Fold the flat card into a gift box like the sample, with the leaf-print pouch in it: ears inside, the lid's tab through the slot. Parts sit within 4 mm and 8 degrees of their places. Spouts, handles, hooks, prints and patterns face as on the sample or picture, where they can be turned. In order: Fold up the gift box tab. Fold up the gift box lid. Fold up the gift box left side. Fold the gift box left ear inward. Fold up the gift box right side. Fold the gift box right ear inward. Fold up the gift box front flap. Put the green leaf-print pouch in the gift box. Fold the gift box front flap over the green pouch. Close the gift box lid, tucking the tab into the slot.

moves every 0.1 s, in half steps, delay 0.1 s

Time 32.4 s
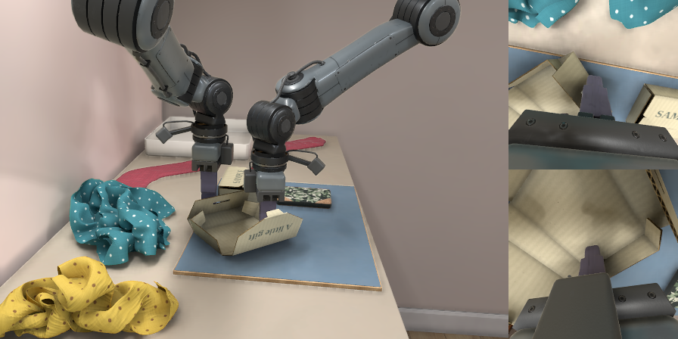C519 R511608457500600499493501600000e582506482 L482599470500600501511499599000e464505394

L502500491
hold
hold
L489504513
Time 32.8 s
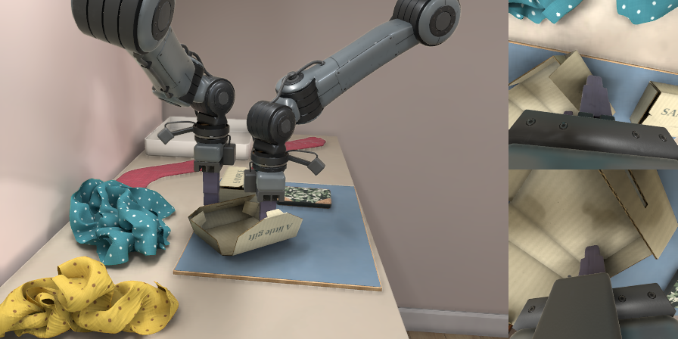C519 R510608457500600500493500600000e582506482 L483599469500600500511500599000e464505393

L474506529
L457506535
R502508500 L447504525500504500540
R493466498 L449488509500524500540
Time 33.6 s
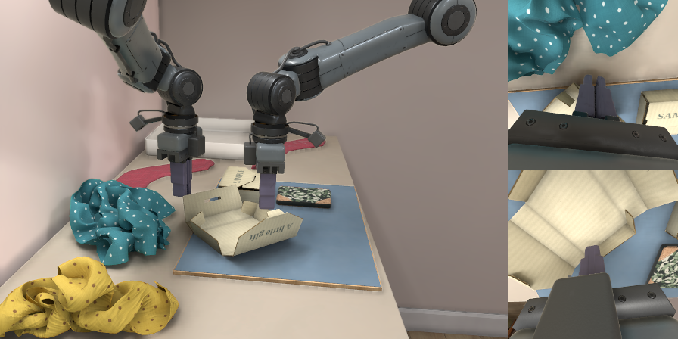C519 R511595461500600499496501600002e589506481 L467595473500600500543500590013e455501399

R559492605500514500540 L495496497500510500532
R559500605501512498540
R559502605502512500540e537480524 L500502500
R557506606500512500540e532478531
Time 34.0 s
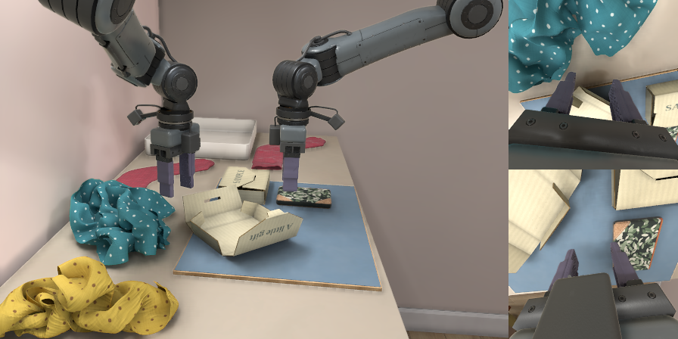C519 R524593484500600500506500600059e602502482 L466593472500600500551500586052e452500398

R553508598500512500527
R533506558
hold
R500502500
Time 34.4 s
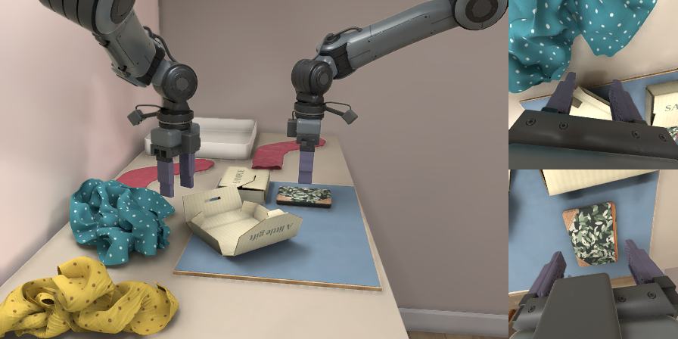C519 R533594501500600499512501599094e607498488 L466594472500600500551500586052e452500398

hold
hold
hold
R500502498
R500502498 L502500501
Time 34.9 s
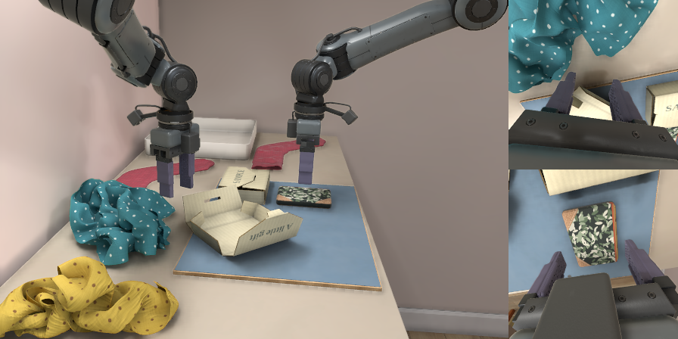C519 R533594501500600500512500599094e607498488 L466594472500600500551500586052e452500398

hold
hold
hold
R502532500500502500500
R502560501
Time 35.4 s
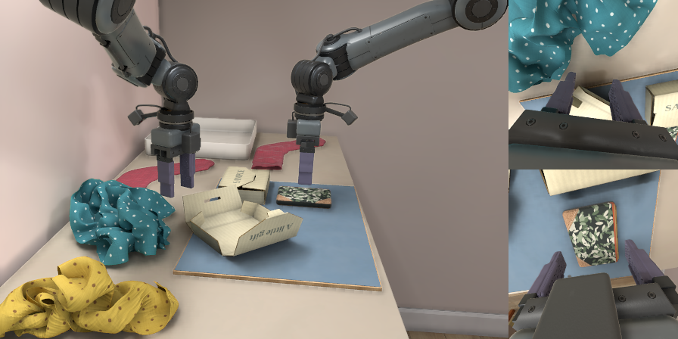C519 R533594500500600500512500599094e607498488 L466594472500600500551500586052e452500399

R500552502502500500500
R499532502502500500500
R500524500
R500522500
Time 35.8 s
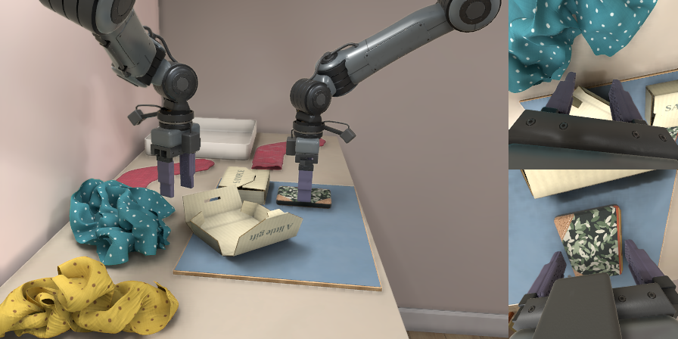C519 R533605501500600500513500599094e604499489 L466594472500600500551500586052e452500399

R500514500
hold
hold
R500500500500500500486
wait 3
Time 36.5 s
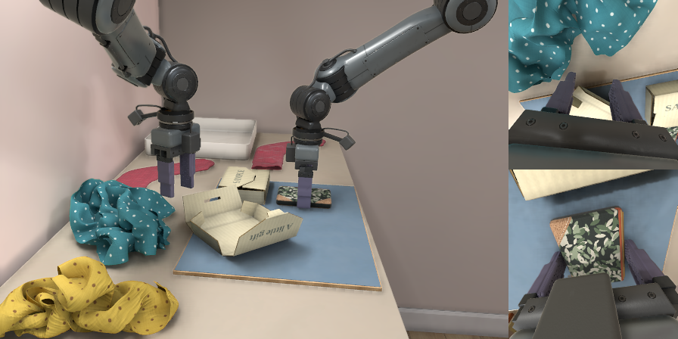C519 R533608501500600500513500599094e602500489 L466594472500600500551500586052e452500399

hold
hold
hold
hold
R500488500
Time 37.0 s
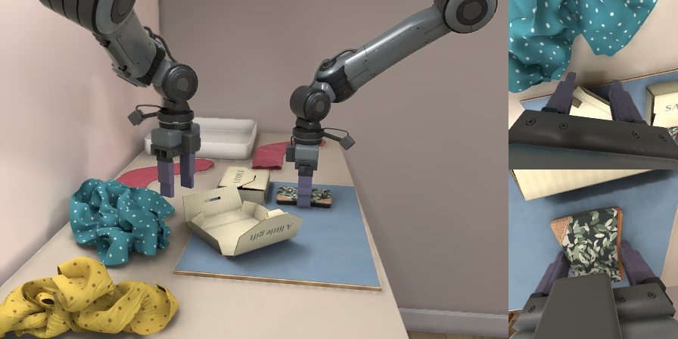C519 R533608501500600500513500599080e602500489 L466594472500600500551500586052e452500399

R500476500
R502464500
R500456500
R500452500
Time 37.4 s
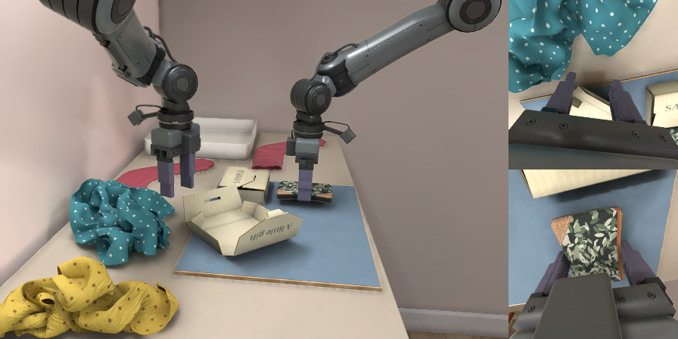C519 R533603500500600500513500599080e605499489 L466594472500600500551500586052e452500399

R500456500
R500474500
hold
hold
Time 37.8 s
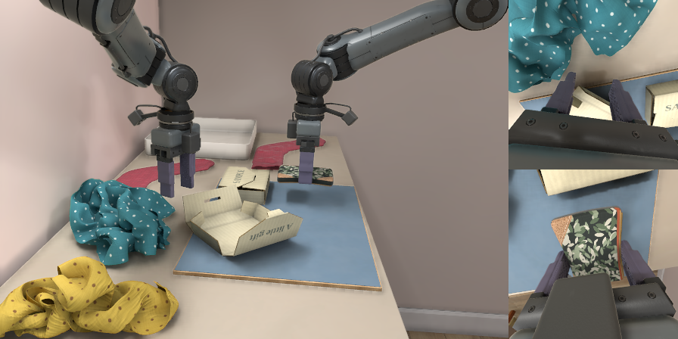C519 R533594501500600500513500599080e607498488 L466594472500600500551500586052e452500399

hold
R485484481500530500500
R470470462498560500500
R463470451498570500500
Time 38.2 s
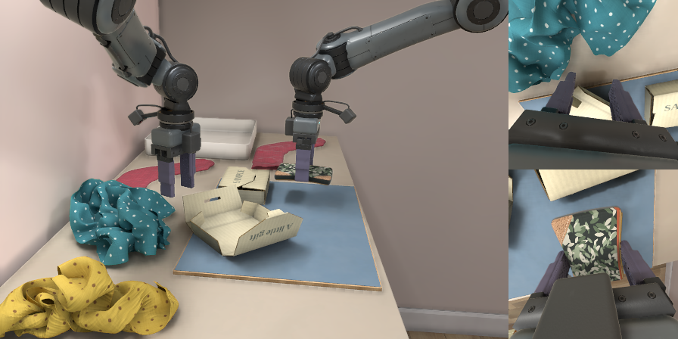C519 R531592498500600500529500596080e607499485 L466594472500600500551500586052e452500399

R464474453500570500500
R461480452502570500500
R461488450502570500500
R459494450500570500500
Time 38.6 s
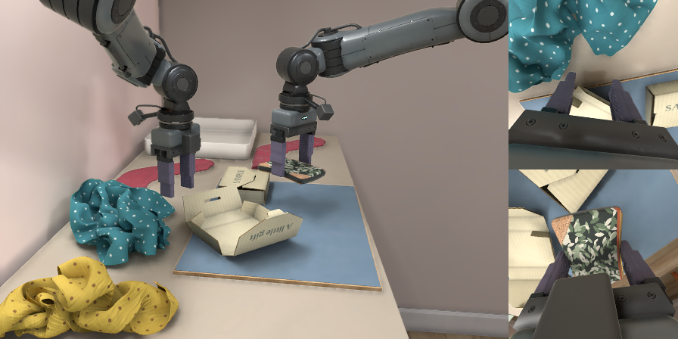C519 R523587487500600500574500567080e604503468 L466594472500600500551500586052e452500399

R459498450500570500500
R460500448500570500500
R460500448500568500500
R459500450500568500500
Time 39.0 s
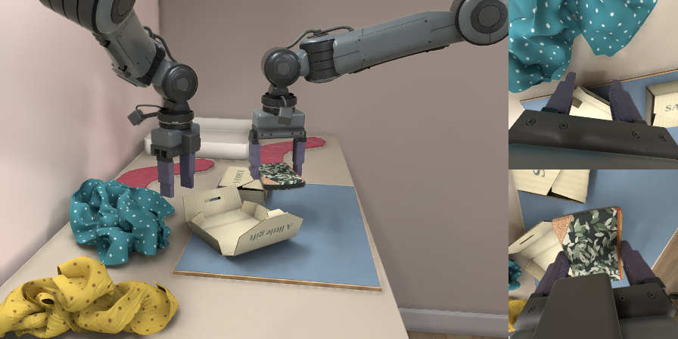C519 R514586476500600499598500519080e600505462 L466594472500600500551500586052e452500399

R459500450500570502500
R460502448500570502500
R461504450500570500500
R461512452500570500500e457508494
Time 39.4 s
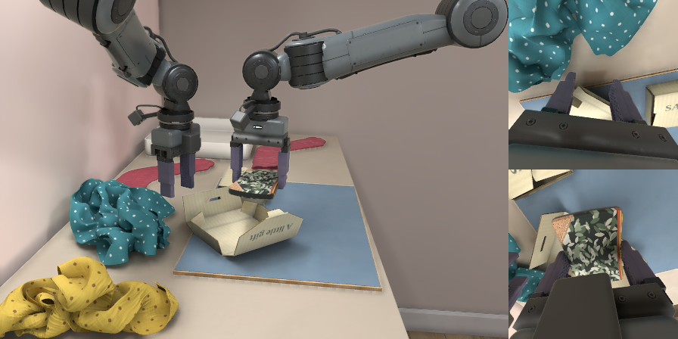C519 R505587464500600499594500466080e593507461 L466594472500600500551500586052e452500399

R464524455500568500500
R470538462500568500500
R476544469500566500500
R487530482500540500500
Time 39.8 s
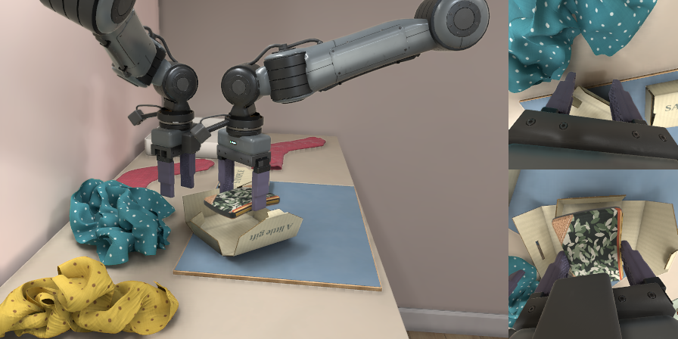C519 R498593455500600499563500423080e583508456 L466594472500600500551500586052e452500399

hold
L500500502
hold
R500500500500500500500
hold
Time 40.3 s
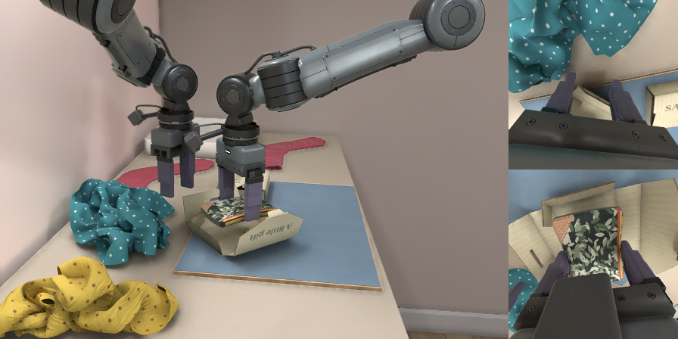C519 R497596454500600500554500416080e580508453 L466594472500600500551500586052e452500399

hold
R505512503
R509526504502498500500
R509540502
R502544501
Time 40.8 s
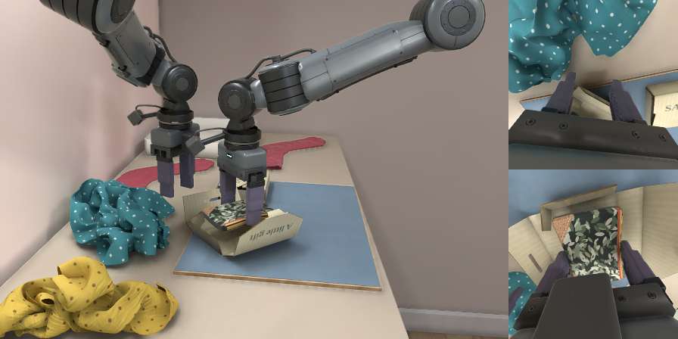C519 R498599454500600500554500416080e580508452 L466594472500600500551500586052e452500399

R500538500
R500526500500500500514
hold
R500502500
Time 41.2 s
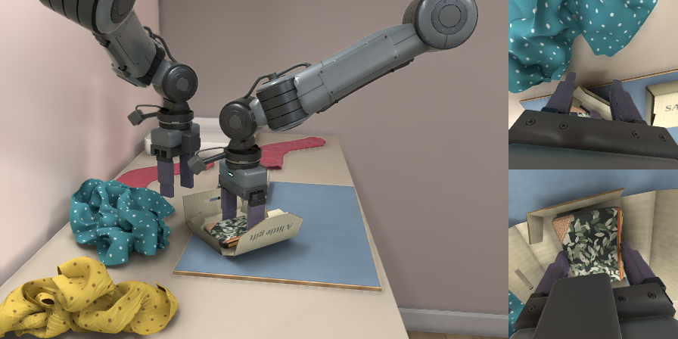C519 R498607454500600500554500416080e576508450 L466594472500600500551500586052e452500399

hold
hold
hold
hold
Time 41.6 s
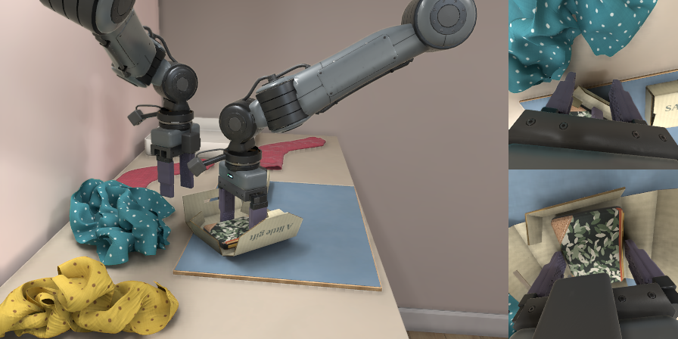C519 R498607454500600500555500416094e576508450 L466594472500600500551500586052e452500399

hold
hold
hold
R500500502
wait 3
R500484500
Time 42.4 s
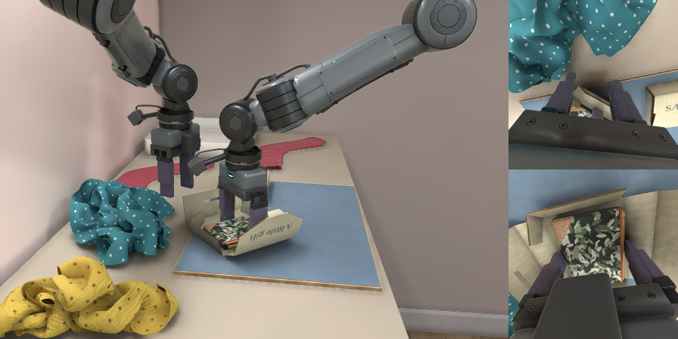C519 R498607454500600500555500416094e576508450 L466594472500600500551500586052e452500399

R500468500e521502511
R502454500
R502446501500494500460
R511464503500470500460
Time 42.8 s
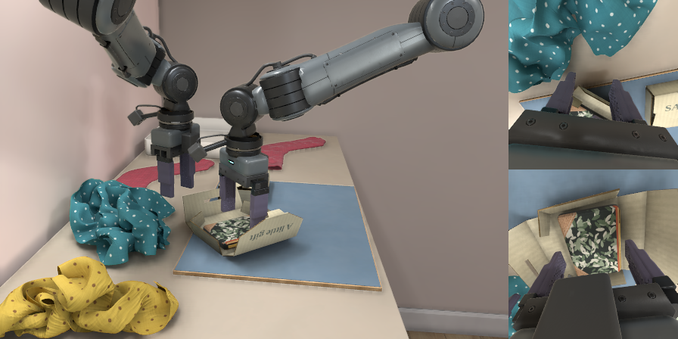C519 R499599454500600500555500417094e580508452 L466594472500600500551500586052e452500399

R523490509500444500460
R530502511500434500500
R530504511500432500500
R529502509500432500460
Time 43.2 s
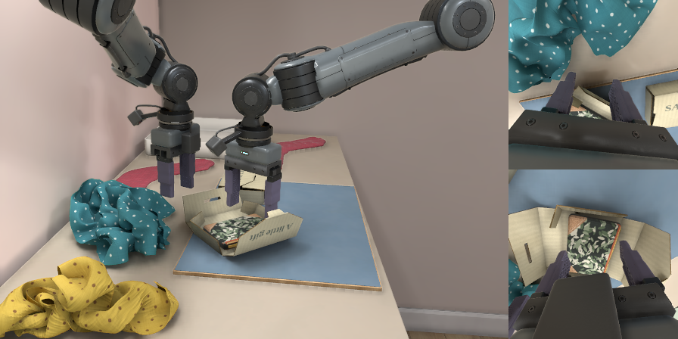C519 R504596456500600501584500446071e587508458 L466594472500600500551500586052e452500399

R530502511500432500462
R528502512498434499500e523494536
R528502512500434498500e520494538
R528502512500432500500e521492536
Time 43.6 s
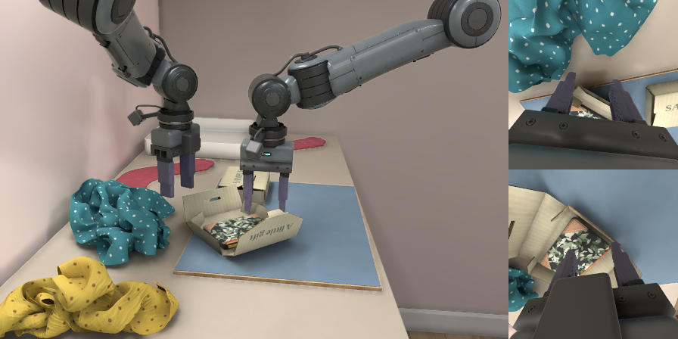C519 R510597459500600501600500495047e593507466 L466594472500600500551500586052e452500399

R531502507498432500500e521492534
R530502511500434500500
R526504512500438500500
R516520504500462498500
